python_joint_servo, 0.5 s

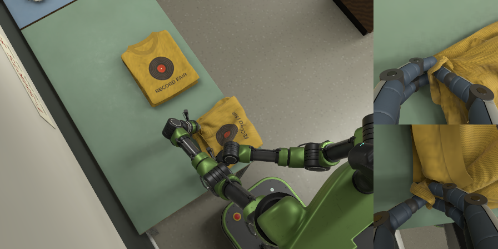R joints -47 9 75 23 -55 131, 394 147 829, 6 -9 -99, -6 -99 9, 0, tips 0 -17 143, 12 -1 144, -12 0 145. L joints 1 30 41 44 -87 46, 616 131 829, 18 -18 -97, -48 -87 8, 0, tips 0 5 144, 12 -7 147, -12 -10 145. Torso joints 755. Base. Camera 162 461 2715, 24 -16 -96, -59 -81 -1
right.servo_j([-0.825, 0.158, 1.302, 0.399, -0.968, 2.284])
right.gripper.move(0.000)
right.move_thumb(0.000, -0.017, 0.143)
right.move_index(0.012, -0.001, 0.144)
right.move_middle(-0.012, 0.000, 0.145)
left.servo_j([0.024, 0.520, 0.709, 0.774, -1.516, 0.804])
left.gripper.move(0.000)
left.move_thumb(0.000, 0.005, 0.144)
left.move_index(0.012, -0.007, 0.147)
left.move_middle(-0.012, -0.010, 0.145)
torso.move(0.755)
base.move(0.000, 0.000, 0.000)

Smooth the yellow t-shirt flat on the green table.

right.servo_j([-0.842, 0.142, 1.356, 0.380, -0.997, 2.320])
right.gripper.move(0.001)
right.move_thumb(0.000, 0.000, 0.136)
right.move_index(0.012, -0.014, 0.137)
right.move_middle(-0.012, -0.013, 0.137)
left.servo_j([0.027, 0.524, 0.740, 0.771, -1.541, 0.826])
left.move_thumb(0.000, -0.017, 0.132)
left.move_index(0.012, 0.014, 0.137)
left.move_middle(-0.012, 0.004, 0.139)
